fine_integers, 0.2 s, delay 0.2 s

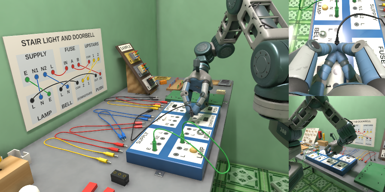R 366 -214 90, 43 63 -65, 32 -78 -54, 2, tips 0 -13 157, 13 0 158, 0 8 157, -9 0 157. Base. Camera 651 449 396, -16 -93 -33, -98 18 -5
36617,-21374,8977,-23768,-2185,-7022,154,0,-1263,15743,1299,0,15842,0,792,15725,-943,0,15729,0,0,0

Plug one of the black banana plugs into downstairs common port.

36524,-21363,8592,-23801,-2155,-6968,0,0,637,14643,-1601,0,13842,0,-1909,13825,1811,0,13758,-1,0,-2
